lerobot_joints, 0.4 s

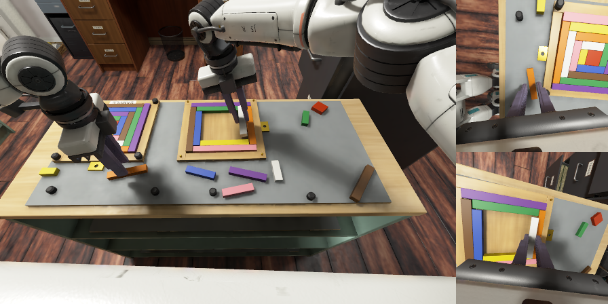R joints 100 -11 -119 46 -72 88 49, 552 -24 58, 1 -28 -96, 5 -96 28, 18. L joints 72 63 -73 121 84 -95 -18, 383 270 52, 0 0 -100, 96 27 0, 26. Torso joints 303. Base. Head 2 55. Camera 142 2 461, 58 2 -82, 3 -100 0
{"right_j1.pos": 100.1, "right_j2.pos": -10.6, "right_j3.pos": -119.1, "right_j4.pos": 46.4, "right_j5.pos": -71.6, "right_j6.pos": 87.9, "right_j7.pos": 49.2, "right_grip.pos": 14, "left_j1.pos": 72.3, "left_j2.pos": 63.2, "left_j3.pos": -72.7, "left_j4.pos": 121.3, "left_j5.pos": 83.8, "left_j6.pos": -95.2, "left_j7.pos": -17.6, "left_grip.pos": 20, "t1.pos": 302.9, "forward.pos": 0.0, "left.pos": 0.0, "turn_left.pos": 0.0, "pan.pos": 1.7, "tilt.pos": 54.9}

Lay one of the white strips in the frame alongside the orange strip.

{"right_j1.pos": 101.1, "right_j2.pos": -9.0, "right_j3.pos": -119.8, "right_j4.pos": 51.6, "right_j5.pos": -73.1, "right_j6.pos": 84.8, "right_j7.pos": 52.5, "right_grip.pos": 0, "left_j1.pos": 72.2, "left_j2.pos": 63.2, "left_j3.pos": -72.7, "left_j4.pos": 121.3, "left_j5.pos": 83.9, "left_j6.pos": -95.2, "left_j7.pos": -17.6, "left_grip.pos": 20, "t1.pos": 302.9, "forward.pos": 0.0, "left.pos": 0.0, "turn_left.pos": 0.0, "pan.pos": 1.7, "tilt.pos": 54.9}
